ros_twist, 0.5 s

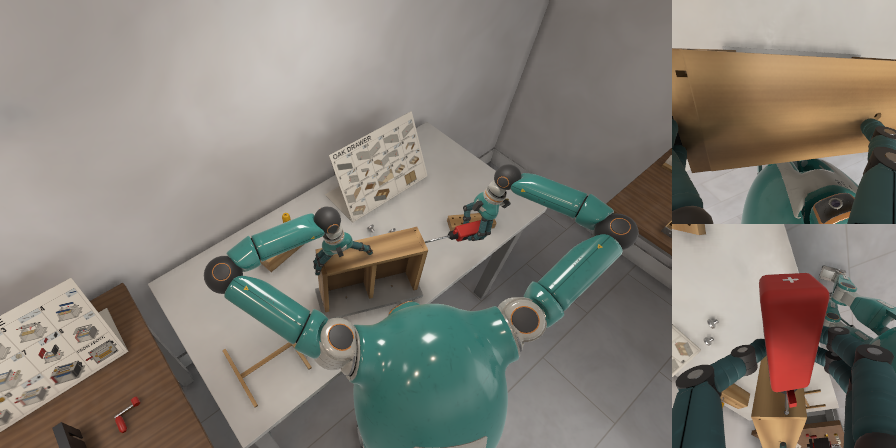R 421 -250 274, -3 25 -97, -98 -20 -2, 35, tips 0 -22 142, 12 30 148, -12 30 148. L 361 167 268, 4 -20 -98, 12 -97 21, 126, tips 0 82 140, 12 -90 136, -12 -90 136. Base. Camera -337 269 1403, 60 -7 -80, -13 -99 -2

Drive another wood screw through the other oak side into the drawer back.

right_twist: {linear: {x: -0.003, y: 0.022, z: 0.001}, angular: {x: 0.00, y: 0.00, z: 0.00}}
right_gripper: {position: 0.020}
right_thumb: {thumb_x: 0.000, thumb_y: 0.000, thumb_z: 0.000}
right_index: {index_x: 0.000, index_y: 0.000, index_z: 0.000}
right_middle: {middle_x: 0.000, middle_y: 0.000, middle_z: 0.000}
left_twist: {linear: {x: 0.000, y: 0.000, z: 0.000}, angular: {x: 0.00, y: 0.00, z: 0.00}}
left_gripper: {position: 0.126}
left_thumb: {thumb_x: 0.000, thumb_y: 0.019, thumb_z: -0.010}
left_index: {index_x: 0.000, index_y: -0.003, index_z: 0.001}
left_middle: {middle_x: 0.000, middle_y: 0.000, middle_z: 0.000}
cmd_vel: {linear: {x: 0.000, y: 0.000}, angular: {z: 0.000}}
